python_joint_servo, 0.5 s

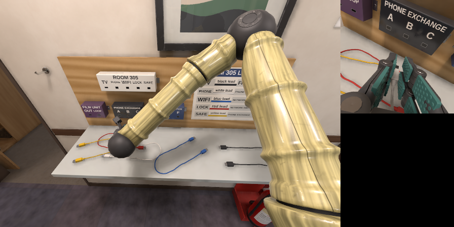R joints 124 9 59 129 43 77 128, 646 133 121, 86 12 -49, 13 -99 -1, 14. Torso joints 558. Head -7 36. Camera 137 -12 572, 80 -10 -59, -13 -99 0
arm.servo_j([2.158, 0.154, 1.021, 2.247, 0.743, 1.347, 2.231])
arm.gripper.move(0.014)
torso.move(0.558)
head.move(-0.129, 0.631)

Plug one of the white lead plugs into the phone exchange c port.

arm.servo_j([2.147, 0.043, 1.009, 2.208, 0.825, 1.652, 2.416])
arm.gripper.move(0.000)
